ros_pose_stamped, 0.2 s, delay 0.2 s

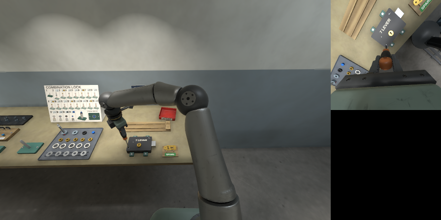R 456 396 209, 4 -3 -100, -72 -70 -1, 31. Camera 16 150 750, 76 1 -65, 1 -100 0
pose: {position: {x: 0.4564, y: 0.3959, z: 0.2093}, orientation: {x: 0.921, y: -0.388, z: 0.026, w: 0.005}}
gripper: {position: 0.0311}

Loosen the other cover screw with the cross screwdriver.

pose: {position: {x: 0.4559, y: 0.3937, z: 0.2043}, orientation: {x: 0.998, y: 0.065, z: 0.021, w: -0.005}}
gripper: {position: 0.0227}
